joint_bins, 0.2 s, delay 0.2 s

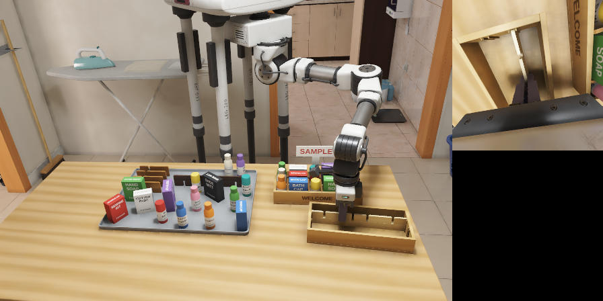R joints -26 91 100 88 88 80 74, 781 -172 40, 1 0 -100, -70 71 -1, 4. Torso joints 680. Base. Camera 1364 -864 759, -76 43 -49, 53 85 -7

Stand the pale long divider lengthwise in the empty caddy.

128 128 128 128 128 128 128 44 128 128 128 128
